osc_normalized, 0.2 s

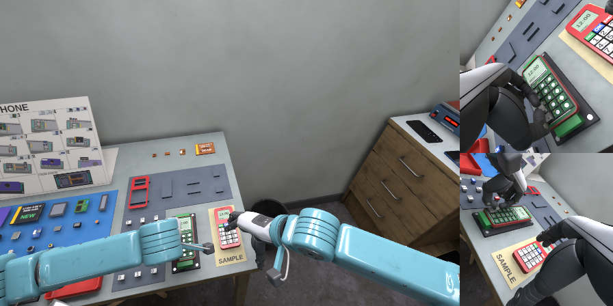R 348 51 908, -11 14 -98, 57 82 6, 96, tips 15 -12 123, 21 106 124, 4 106 125. L 308 224 857, -19 0 -98, -85 -51 16, 1, tips 18 -35 106, 19 -56 109, 7 -45 63. Base. Camera 119 22 1456, 68 19 -71, 27 -96 0

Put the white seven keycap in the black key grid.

[0.000, 0.000, 0.000, 0.000, 0.000, 0.000, -1.00, 0.000, 0.000, 0.000, 0.000, 0.000, 0.000, 0.000, 0.000, 0.000, 0.001, -0.002, -0.022, 0.003, -0.010, 0.022, 1.00, 0.000, 0.000, 0.000, 0.000, 0.000, 0.000, 0.000, 0.000, 0.000, 0.000, 0.000, 0.000]
